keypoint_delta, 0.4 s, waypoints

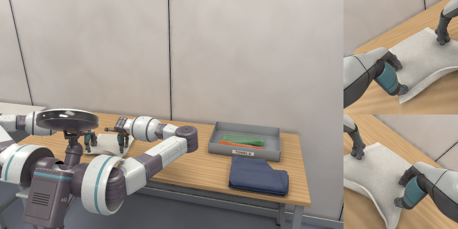R -341 974 1721, -9 100 0, 5 0 100, 51, tips 21 23 153, 30 93 155, 6 95 154. L -552 974 1741, 9 100 0, -16 1 -99, 63, tips 21 -16 153, 30 -99 155, 5 -101 154. Base. Camera 1799, -1 40 92, 100 2 0

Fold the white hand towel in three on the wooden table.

R500500495500501491500501509t500494500i500506500m500506500 L498501497499499490504500508t500505500i500493500m501491500 B500500500
